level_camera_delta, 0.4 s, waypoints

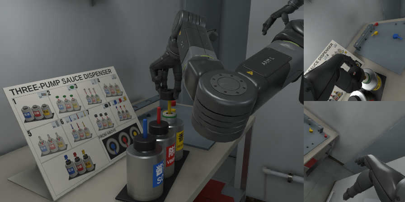R 623 51 1443, 0 100 0, -83 0 56, 96, tips 15 -12 123, 21 106 124, 4 106 125, -13 107 122, -28 104 102. L 52 205 827, 1 100 1, 53 0 -85, 49, tips 16 -14 124, 24 -78 126, 6 -78 125, -10 -42 56, -22 -41 51. Base. Camera 421, 0 27 96, 100 0 0

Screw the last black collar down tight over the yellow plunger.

R500500500t500500500 L499511499500500500485t501483497i499509499m500509498r500500500l500500500 B500500500
